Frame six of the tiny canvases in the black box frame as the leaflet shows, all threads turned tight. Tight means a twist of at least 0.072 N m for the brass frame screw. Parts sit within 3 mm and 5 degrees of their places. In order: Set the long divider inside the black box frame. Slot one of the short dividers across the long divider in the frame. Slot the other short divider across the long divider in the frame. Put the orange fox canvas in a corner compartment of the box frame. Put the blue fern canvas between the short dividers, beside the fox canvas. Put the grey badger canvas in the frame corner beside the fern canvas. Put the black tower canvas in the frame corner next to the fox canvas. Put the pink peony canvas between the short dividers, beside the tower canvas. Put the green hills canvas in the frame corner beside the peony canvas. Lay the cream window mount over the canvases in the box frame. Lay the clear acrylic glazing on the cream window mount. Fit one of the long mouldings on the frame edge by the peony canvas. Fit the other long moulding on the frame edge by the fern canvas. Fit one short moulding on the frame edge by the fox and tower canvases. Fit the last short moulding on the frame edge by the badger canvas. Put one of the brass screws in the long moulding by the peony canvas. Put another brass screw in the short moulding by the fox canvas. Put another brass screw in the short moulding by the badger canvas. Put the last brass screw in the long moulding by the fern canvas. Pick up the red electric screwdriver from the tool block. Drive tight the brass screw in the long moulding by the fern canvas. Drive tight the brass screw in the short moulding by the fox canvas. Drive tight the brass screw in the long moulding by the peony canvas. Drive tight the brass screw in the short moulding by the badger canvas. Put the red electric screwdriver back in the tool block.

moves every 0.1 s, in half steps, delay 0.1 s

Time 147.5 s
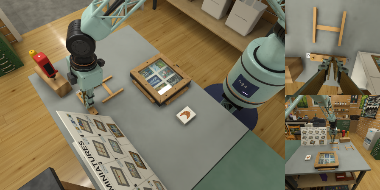C559 R438677346484598487562500422007e547529381

R504428501
R532432507
R562446512
R594470517
R612490522
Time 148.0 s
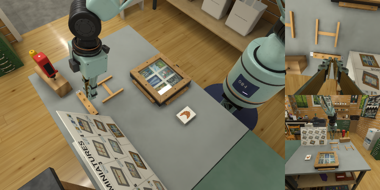C559 R447661348482598487562501422007e556518384

R623500525
R625500527
R625500525
R622502523
R624500523
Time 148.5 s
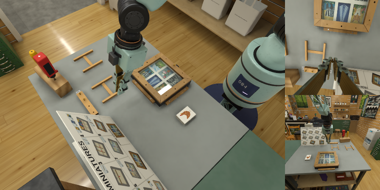C559 R478661355481597487562501422007e577500388

R624500523
R624502523
R625502525
R623500525
R623500525
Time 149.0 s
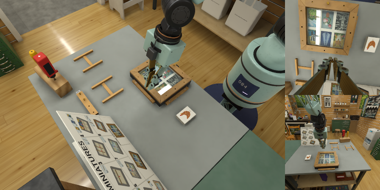C559 R511661361481597487562501422007e596488392

R620502524
R612504522
R586514515
R554524510
R523522503
